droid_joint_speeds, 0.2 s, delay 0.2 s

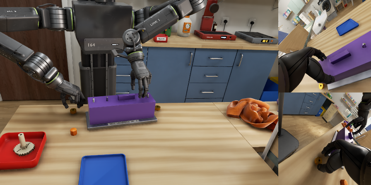R joints 101 65 -122 121 113 -41 -53, 388 -176 38, 0 0 -100, 0 100 0, 32, tips 12 17 104, 20 61 105, 6 61 105, -8 34 56, -18 33 50. L joints 119 24 -125 127 61 -71 120, 456 66 112, 1 -1 -100, -98 -18 -1, 57, tips 13 -4 105, 20 -73 106, 6 -75 106, -8 -34 55, -18 -33 50. Torso joints 713. Base. Camera 1121 -181 481, -83 32 -47, 32 94 7

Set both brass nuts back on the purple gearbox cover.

[0.00, -0.01, 0.00, -0.01, 0.00, 0.00, 0.00, 0.61, 0.000, 0.000, 0.000, 0.000, 0.000, 0.000, 0.000, 0.000, 0.000, 0.000, 0.000, 0.000, 0.000, 0.000, 0.000, -0.07, 0.28, -0.38, 0.11, -0.22, -0.10, 0.41, 0.54, 0.000, -0.013, -0.002, 0.000, 0.008, -0.002, 0.000, 0.005, -0.002, 0.000, 0.000, 0.000, 0.000, 0.000, 0.000, 0.000, 0.000, 0.000, 0.00]
